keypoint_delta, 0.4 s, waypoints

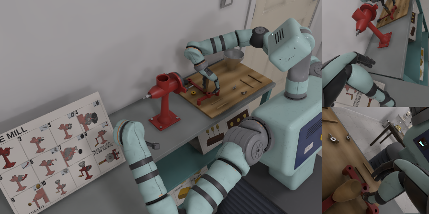R 235 881 1119, 0 100 0, 80 0 -60, 38, tips 13 14 104, 20 65 105, 5 65 105. L -73 796 678, 0 100 0, -1 0 -100, 81, tips 13 10 103, 18 -89 104, 3 -89 105. Base. Camera 1779, 0 67 75, 100 0 0

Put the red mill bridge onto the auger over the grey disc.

R500533501497499503504499497t500500500m500499500 L500500500 B500500500
